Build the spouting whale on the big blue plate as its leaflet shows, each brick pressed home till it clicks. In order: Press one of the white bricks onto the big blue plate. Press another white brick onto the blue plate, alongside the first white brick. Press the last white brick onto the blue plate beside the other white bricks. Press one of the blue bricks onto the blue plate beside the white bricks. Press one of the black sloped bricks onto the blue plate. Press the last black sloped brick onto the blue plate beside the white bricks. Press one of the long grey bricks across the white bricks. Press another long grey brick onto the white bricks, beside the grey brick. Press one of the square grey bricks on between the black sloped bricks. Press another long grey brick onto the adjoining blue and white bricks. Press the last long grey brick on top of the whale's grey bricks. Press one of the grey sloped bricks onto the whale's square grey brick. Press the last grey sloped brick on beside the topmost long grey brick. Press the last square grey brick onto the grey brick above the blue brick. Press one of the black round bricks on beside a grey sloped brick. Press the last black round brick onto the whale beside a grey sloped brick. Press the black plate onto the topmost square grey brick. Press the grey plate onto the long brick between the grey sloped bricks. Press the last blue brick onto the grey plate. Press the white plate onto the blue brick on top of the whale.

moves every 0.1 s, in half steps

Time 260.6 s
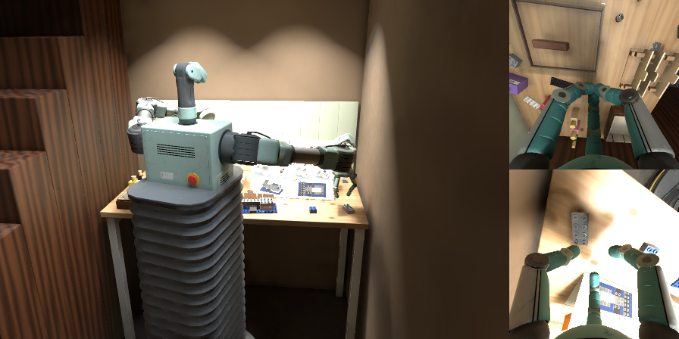C521 R599687666499600500402499519050t500467647i528517647m471517647e577622598 L437666723500600500549500413000t500508646i508497647m495496647e371593699

R541528497
R515522499
R504510500
R497502499
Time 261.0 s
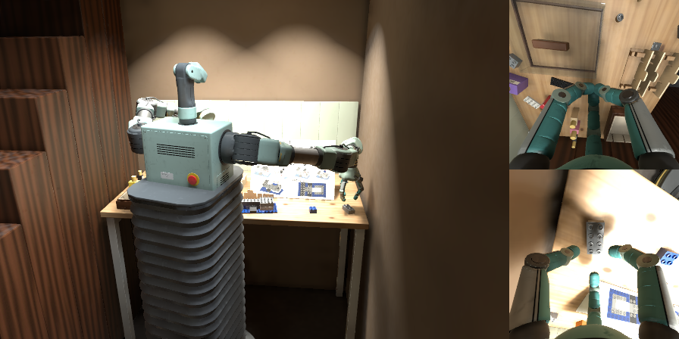C521 R604691665499600499402499522050t500467647i528517647m471517647e575623601 L437666723500600500549500413000t500508646i508497647m495496647e371593699

hold
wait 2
R497496499
hold
hold
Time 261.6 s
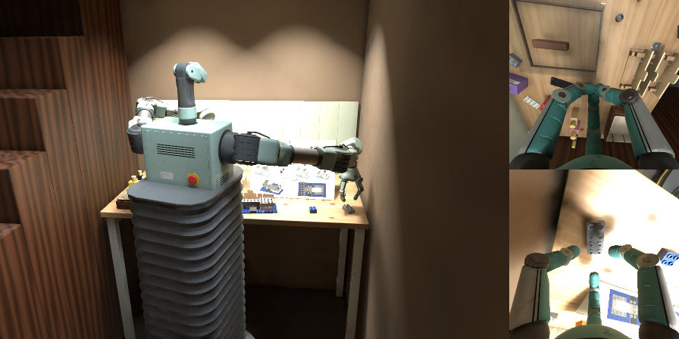C521 R604691665500600500402500522050t500467647i528517647m471517647e575624601 L437666723500600500549500413000t500508646i508497647m495496647e371593699

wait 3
R493496499
hold
hold
R496496497
hold
hold
R496504497502502499500
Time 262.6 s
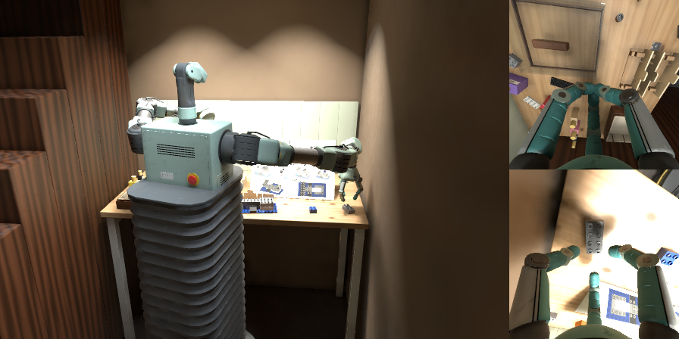C521 R604691666500600500402500522050t500467647i528517647m471517647e575624601 L437666723500600500549500413000t500508646i508497647m495496647e371593699

R496516497
R495530496502504499500
R496538497
R496540497
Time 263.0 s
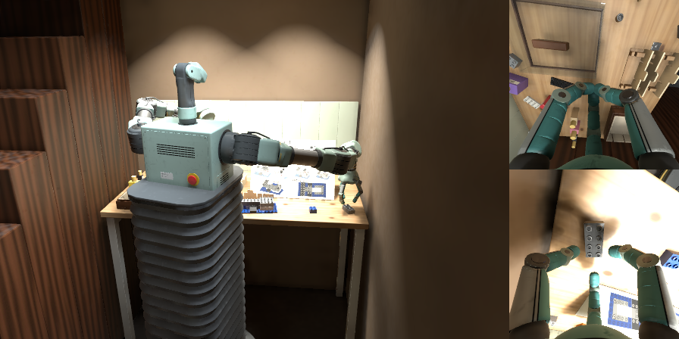C521 R604696665500600500403500523050t500467647i528517647m471517647e575626601 L437666723500600500549500413000t500508646i508497647m495496647e371593699

R497538499
R496530497
R498520496
R496510497
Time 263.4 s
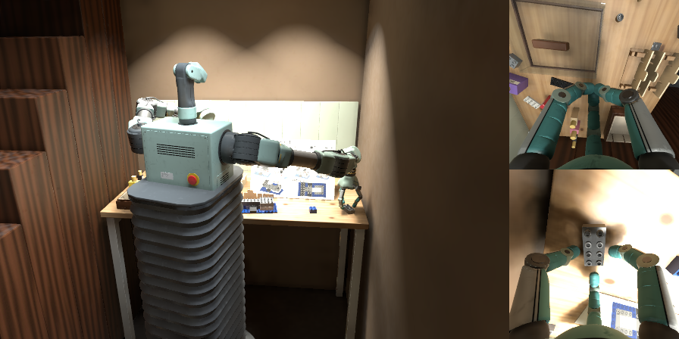C521 R604701665500600500403500524050t500467647i528517647m471517647e574629602 L437666723500600500549500413000t500508646i508497647m495496647e371593699

R496504497
hold
hold
hold
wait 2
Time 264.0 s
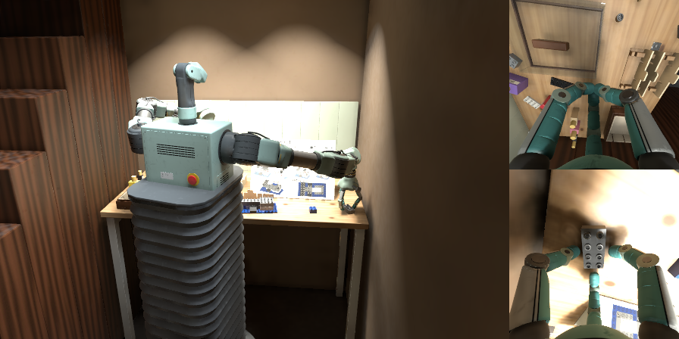C521 R604702665500600500403500524050t500467647i528517647m471517647e574629602 L437666723500600500549500413000t500508646i508497647m495496647e371593699

Rt500509500i493495500m507495500
Rt500512500i489494500m511494500
Rt500502499i498498499m502499499
Rt500504498i494496497m506497497
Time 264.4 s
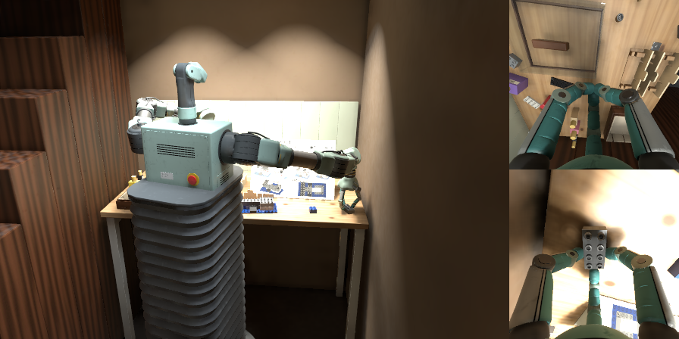C521 R604702665500600500403500524036t500474647i523514647m478513646e574629602 L437666723500600500549500413000t500508646i508497647m495496647e371593699

R497494499i494495497m505497498
R497490499i495496498
R497482499t500505499
R496474497 Lm505503497
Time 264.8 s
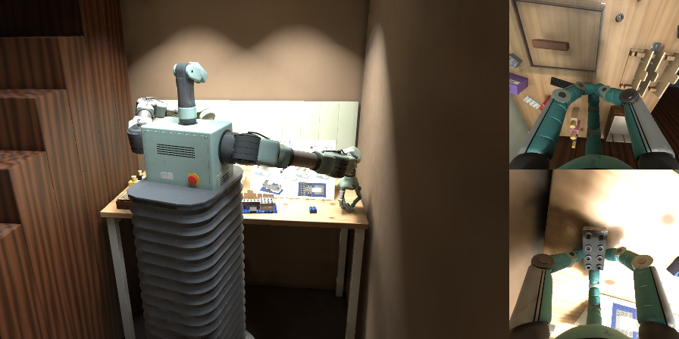C521 R604701665500600500403500524031t500475646i521513646m482511645e574629602 L437666723500600500549500413000t500508646i508497647m495496647e371593699

R496468497t500504499i498496499m500500499
R498466496t500503499m499500500
R498470496i499496499
hold
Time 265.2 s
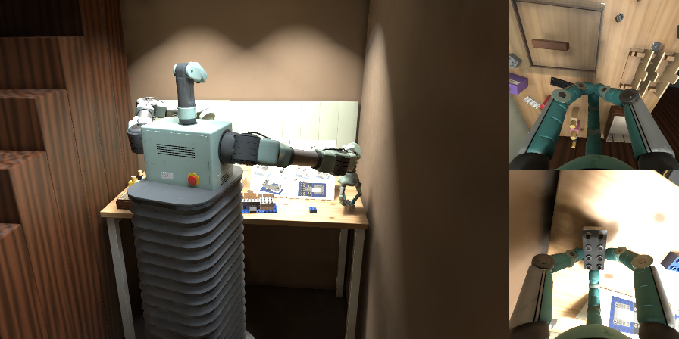C521 R604697665500600501403500524032t500475646i522513646m481511645e575627601 L437666723500600500549500413000t500508646i508497647m495496647e371593699

Ri498496499
hold
hold
R484470499i497496499m501500500 Lm504503498
R465446502500502500500
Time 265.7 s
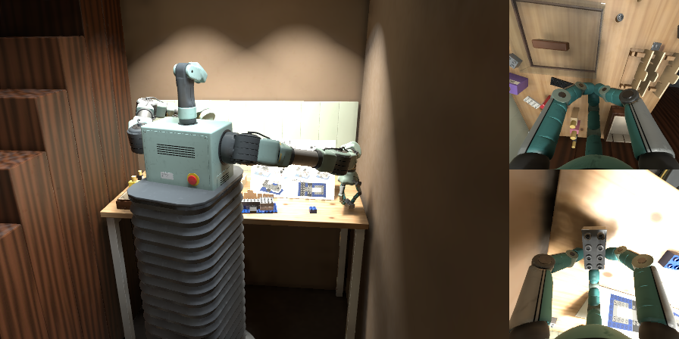C521 R603695665500600500403500524032t500475646i522513646m481511645e575626600 L437666723500600500549500413000t500508646i508497647m494496647e371593699

R423438504500504500500
R382448507500506500500e507496483
R347466510500510500500i496495498
R332474511500512500500t500505498i495495498m502499499
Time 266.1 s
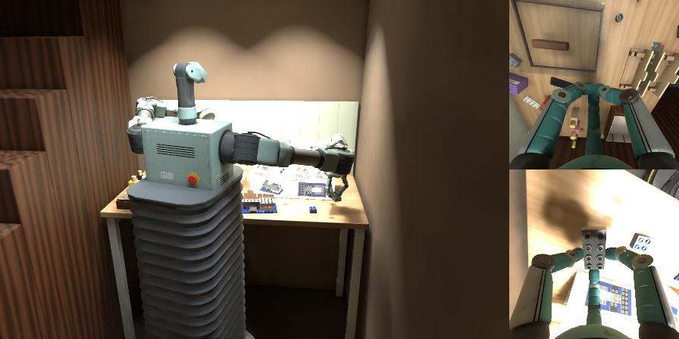C521 R588687667500600500404500526032t500475646i522513646m481511645e577624596 L437665723500600500549500413000t500508646i508497647m494496647e371593699

R328478512500514500500i494494498m503498499
R328480511498514501500
R328482511498516501500
R328482511499516503500
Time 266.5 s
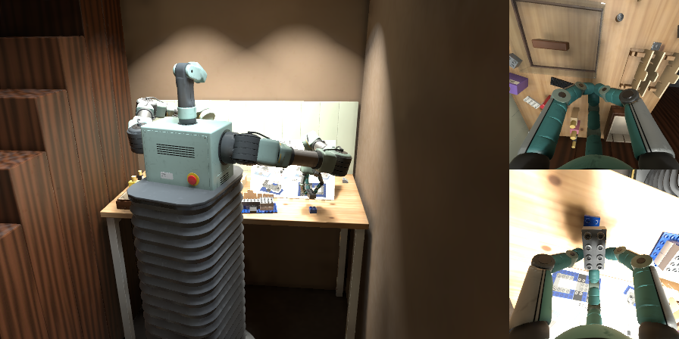C521 R557684669501600500406501535031t500475646i522513647m482510645e575626599 L437666723500600500549500413000t500508646i508497647m494496647e371593699

R328482511499516503500t500504499i496495498m501500500
R330480512501516502500t500503499i497496498m500501500
R328480512500514500500e450514591
R332480511500514500500t500504499e442508597
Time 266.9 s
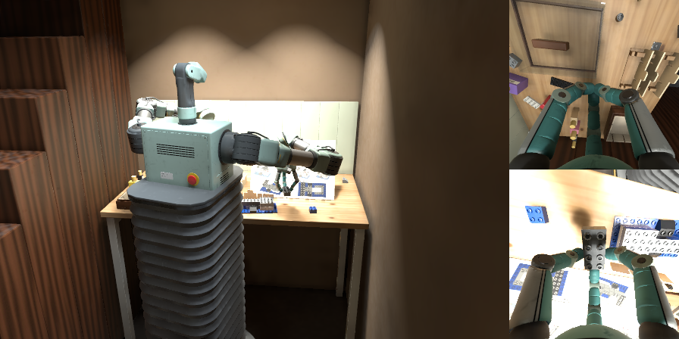C521 R529681671501600500410500543032t500475646i522513646m482511645e569630611 L437666723500600500549500413000t500508646i508497647m494496647e371593699

R344482511500512500500m500499500e442498596
R364488507e443496586
R403504505499506503500e454504560
R440520502
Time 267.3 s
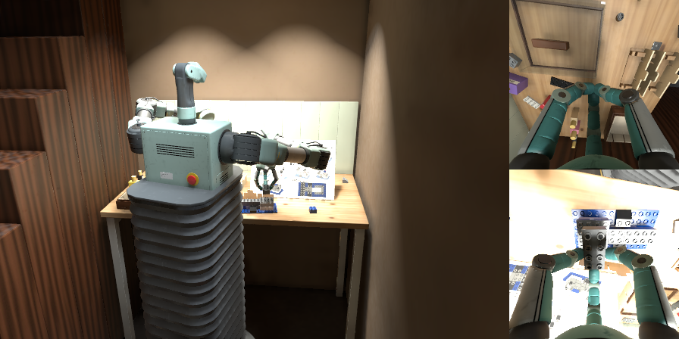C521 R508681673501600500412501548032t500475646i522513646m481511645e560630625 L437666723500600500549500413000t500508646i508497647m494496647e371593699

R472524499i496495499m501499500
hold
R496508497i496495498
Rm501500499
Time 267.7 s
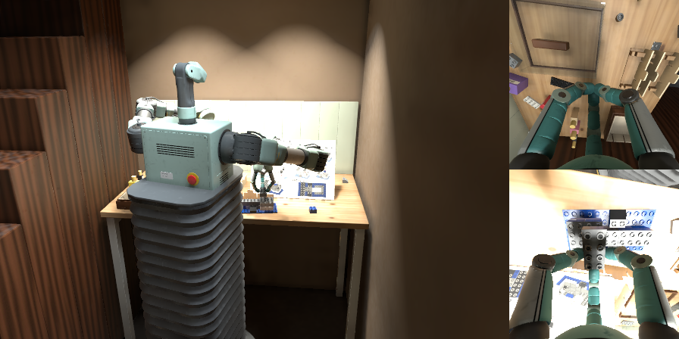C521 R506684673500600499412500548032t500475647i522513647m482510646e558632626 L437666723500600500549500413000t500508646i508497647m494496647e371593699

hold
hold
Rt500505498
R501496497
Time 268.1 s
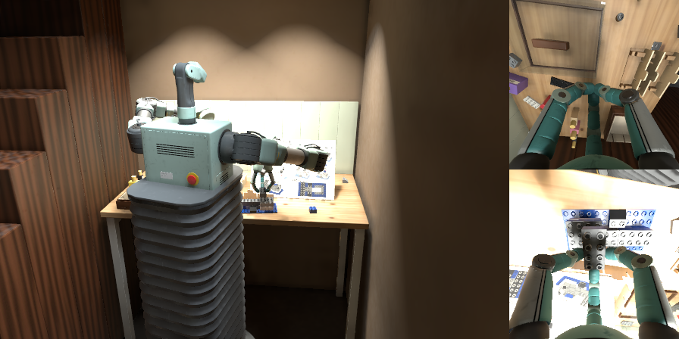C521 R506684673500600499412500548032t500475646i522513647m482511645e558632626 L437666723500600500549500413000t500508646i508497647m494496647e371593699

hold
Ri495494498m502499500
hold
Li495504497
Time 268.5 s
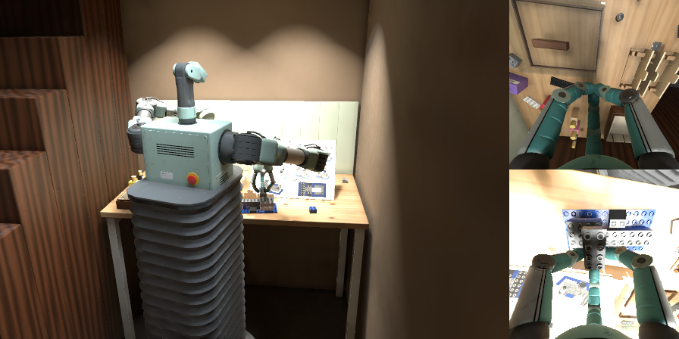C521 R506684673500600499412500548031t500475646i522513647m482511645e558632626 L437666723500600500549500413000t500508646i508497647m494496647e371593699

hold
Rm501498499
hold
hold
R503500496t500504499i496495498m501500499
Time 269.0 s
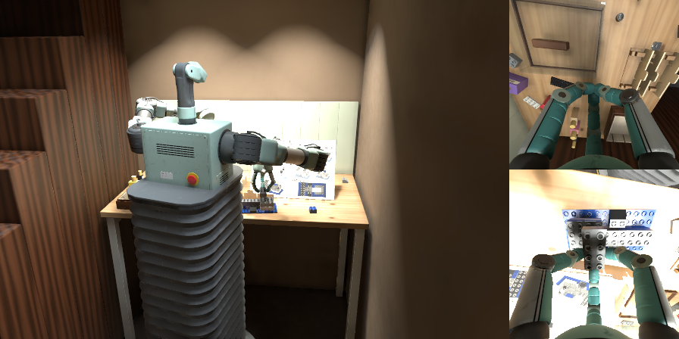C521 R506684673500600500412500548031t500475646i522513647m482510645e558632626 L437666723500600500549500413000t500508646i508497647m494496647e371593699

Rt500503499i497496498m500501500
hold
Rt500504499m500499500
hold
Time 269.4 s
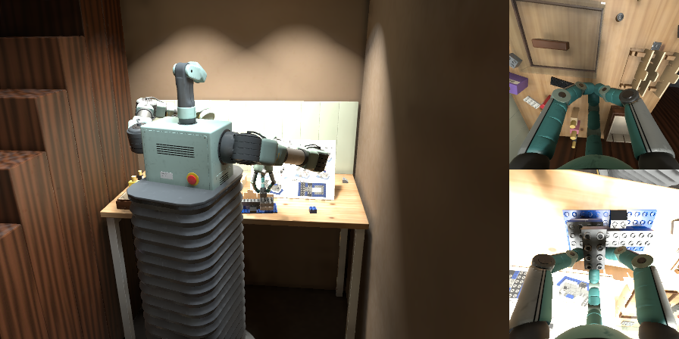C521 R507684673500600499412500548032t500475646i522513646m482511645e559632626 L437666723500600500549500413000t500508646i508497647m494496647e371593699

hold
R499502498
R498508496i496495499
R498514496m501499500
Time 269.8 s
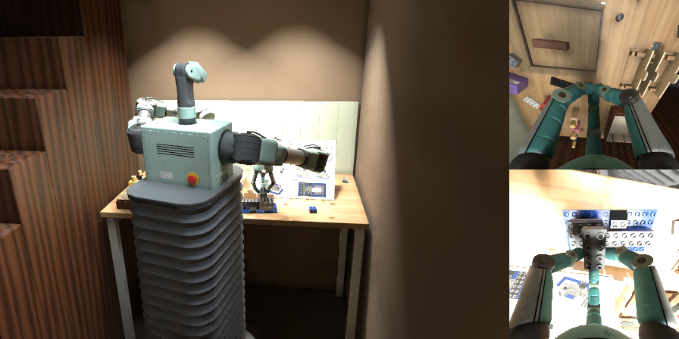C521 R506685673500600499412500548032t500475647i522513646m481510645e559633626 L437666723500600500549500413000t500508646i508497647m494496647e371593699

R498520496
R501520497502500499500i496495498
R501520497e496504502
R501516497e499498503
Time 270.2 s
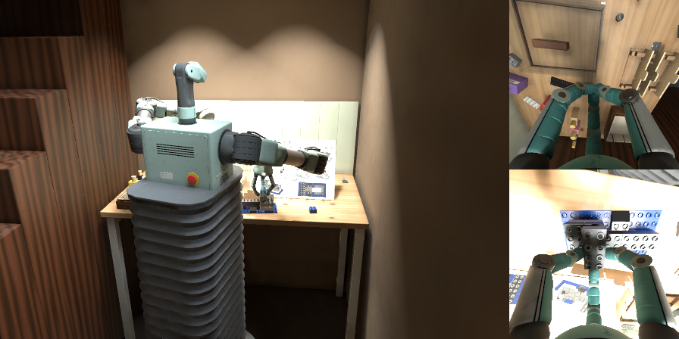C521 R506688673500600500412500548032t500475647i522513647m481510645e558635625 L437666723500600500549500413000t500508646i508497647m494496647e371593699

R499512498e500494504
R499508498
R499506498
R501504497
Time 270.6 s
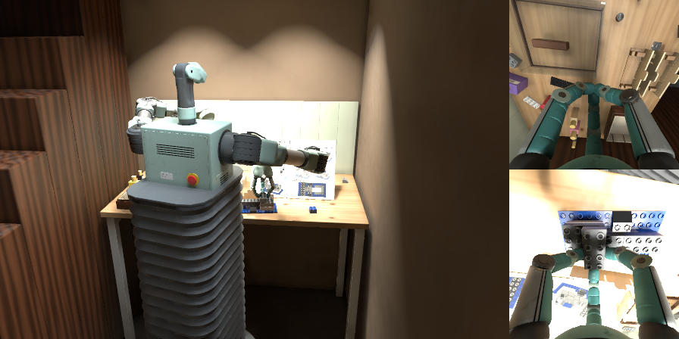C521 R506690673500600500412500548032t500475647i522513647m481510645e559634625 L437666723500600500549500413000t500508646i508497647m494496647e371593699

R504502498
R502500499
R500498500t500505498m502499499
R497498499i496494498m503499499
R495498498
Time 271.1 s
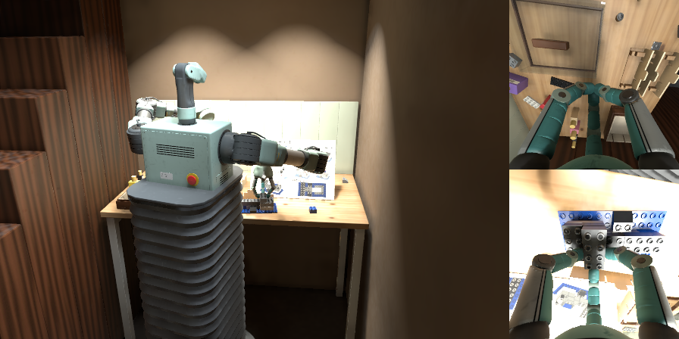C521 R507691673500600500412500548031t500475646i522513647m482510645e559634625 L437666723500600500549500413000t500508646i508497647m494496647e371593699

R495498496
R498498492t500504499i496495498m501499499
R503498492t500503499i497496499m500500499
R504498495
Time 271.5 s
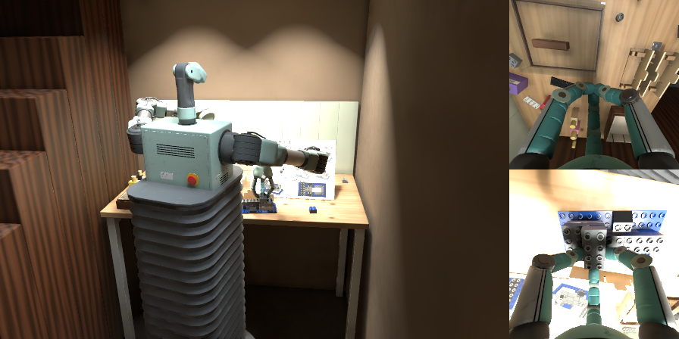C521 R506691672500600500412500548032t500475647i522512647m482510645e559634625 L437666723500600500549500413000t500508646i508497647m494496647e371593699

Rt500504499
R501498502
hold
hold
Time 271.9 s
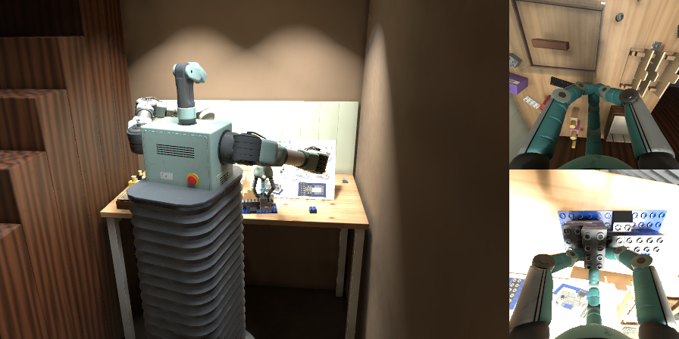C521 R507690673500600500412500548032t500475647i522513647m482510645e559634625 L437666723500600500549500413000t500508646i508497647m494496647e371593699

hold
Ri496495498m501500500
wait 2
Rt500502499i498498499
R499496498t500501500i500500501m500500499
R499494498t500498500i501501500m498501500
R499492498t500497500i502501500m497502500
R498486496
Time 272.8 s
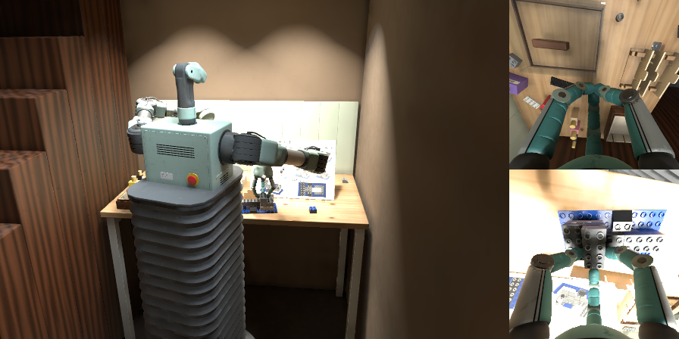C521 R507690673500600500412500548034t500473647i523513647m481511644e559634625 L437666723500600500549500413000t500508646i508497647m494496647e371593699

R498478496i502501500m499501500
R500470496m498501501
R501466497m497502502
R501472497i500500499
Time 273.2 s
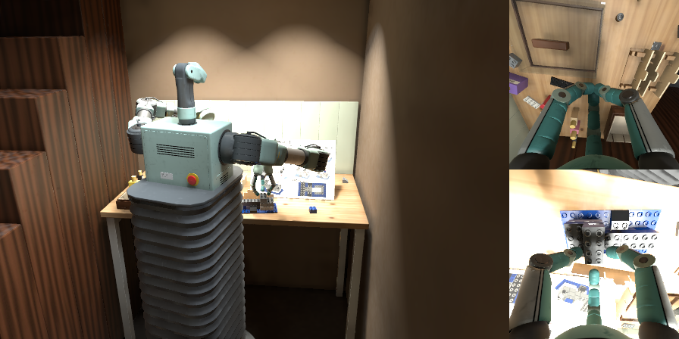C521 R506686673500600500412500548039t500472647i525514647m478513645e559632626 L437666723500600500549500413000t500508646i508497647m494496647e371593699

Rm498501501
R499492498
Rm499501500
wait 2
R500498496t500505500i496498500m504498500
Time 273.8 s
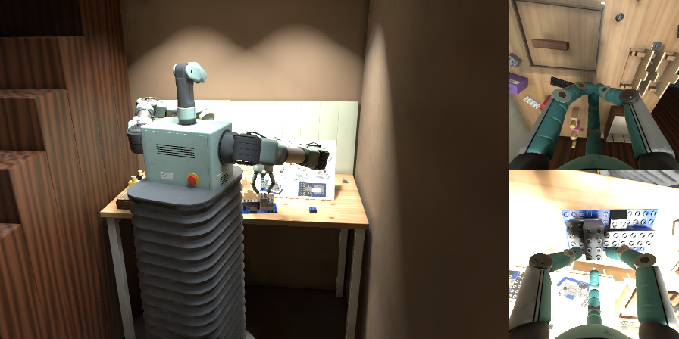C521 R506685673500600500412500548041t500472647i525514646m476514646e559630626 L437666723500600500549500413000t500508646i508497647m494496647e371593699

R501498493
R500498491t500505500m504497500
R499498489t500505500i496498500m504497500
R499498489t500505500m504497500
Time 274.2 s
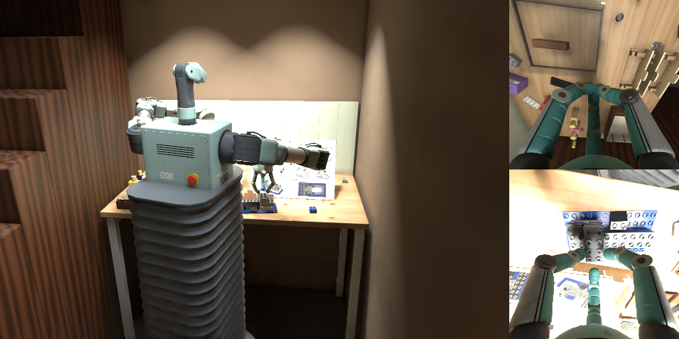C521 R507685672500600500412500548031t500477647i521512646m480512646e560631626 L437666723500600500549500413000t500508646i508497647m494496647e371593699

R499498489t500505500i496498500m504498500
R499498489t500505500i496498500m504498500
R500498491t500505500i496498500m504498500
R500498491t500505500i496498500m504498500
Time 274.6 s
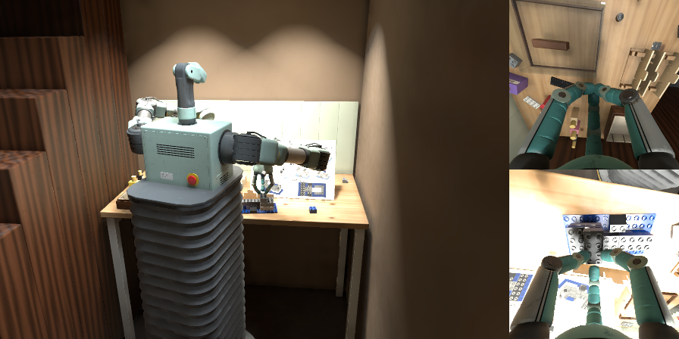C521 R506685670500600500412500548019t500485647i516510646m485509647e560631625 L437666723500600500549500413000t500508646i508497647m494496647e371593699

R502498490t500505500i496498500m504498500
R501498488t500505500i496498500m504497500
R501498488t500505500i496497500m504497500
R499498489501500497500t500505500i496497500m505497500
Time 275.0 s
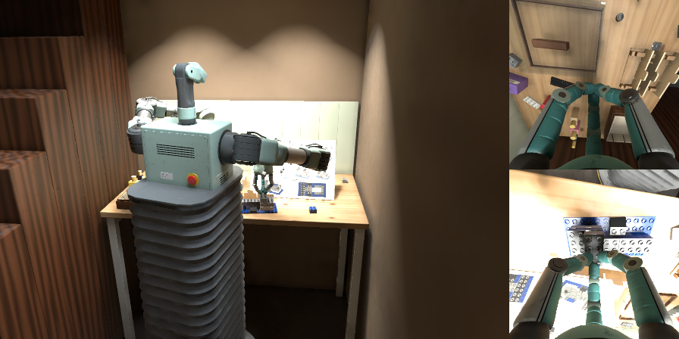C521 R507685669500600500412500548007t500491647i512507647m489506647e561631624 L437666723500600500549500413000t500508646i508497647m494496647e371593699

R500500491t500505500i496497500m505498500
R499508494i496498500m505497500
R500516496i495498500m505497499
R500522496i495497500m504497499
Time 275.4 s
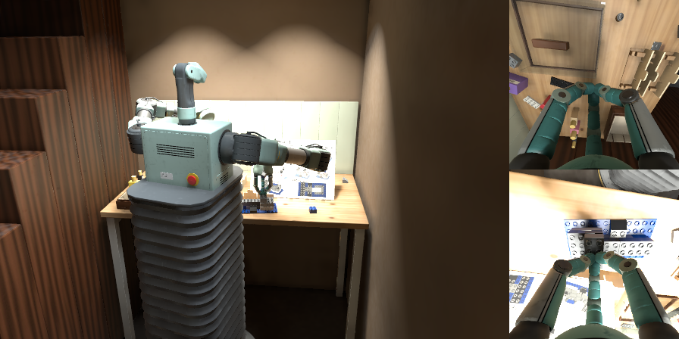C521 R507686668501600501412501548000t500494648i508505647m493505648e561631624 L437666723500600500549500413000t500508646i508497647m494496647e371593699

R500526496t500504498i497498498m504497497
R500534496t500515492i484491489m518489488
R501542497t500525484i473484477m529483476
R501540493t500530478i467481468m535479467
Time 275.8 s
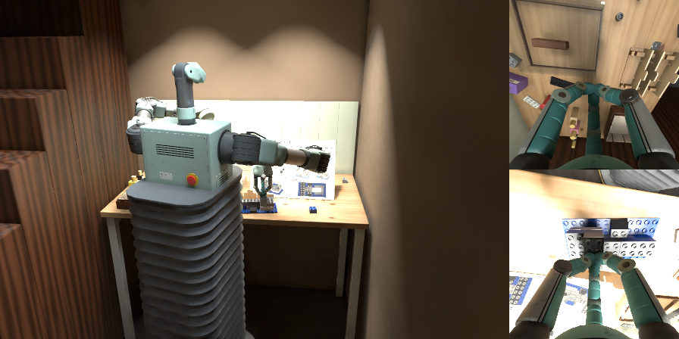C521 R506687669501600502412500548000t500495647i507503646m495503645e560633624 L437665723500600501549500413000t500508646i508497647m494496647e371594699

R501540493
Rm533480470
R503536494i468483470
R503522494496500500500
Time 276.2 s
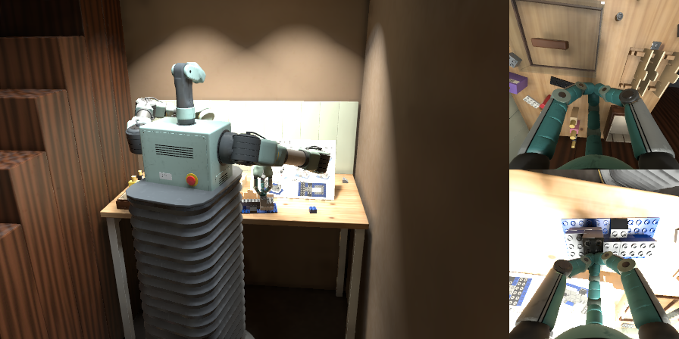C521 R506688669501600502412500548000t500495647i506502645m496503644e560633623 L437665722501600501549500413000t500508646i508497647m494496647e372594699

R503506494
R503486492
R501468493
R501464493m533480469
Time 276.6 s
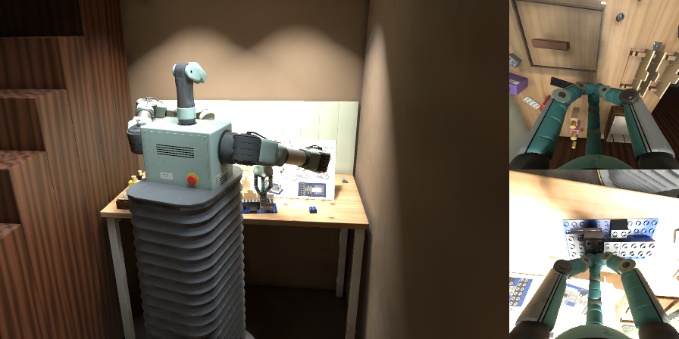C521 R507687668501600500412501548000t500495647i506503645m496504646e561632624 L437666723500600500549500413000t500508646i508497647m494496647e372594699

Ri468482470m533479468
hold
hold
hold
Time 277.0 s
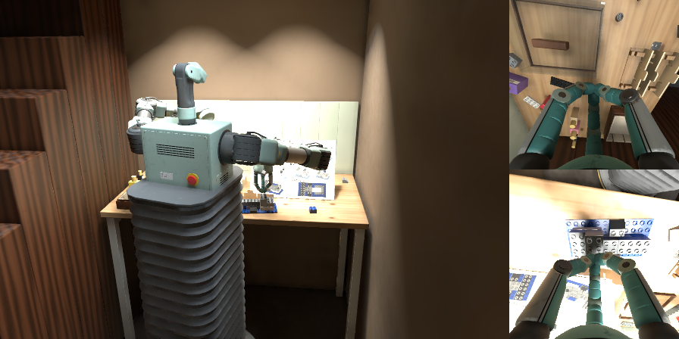C521 R507683668501600500412501548000t500495647i506503645m496504646e561630624 L437665723500600501549500413000t500508646i508497647m494496647e371593699

hold
Rt500526480i470484473m531481471
R501494497t500520485i477487481m524485479 L500498491
R507470492t500514490i484492488m517490487 L499498464
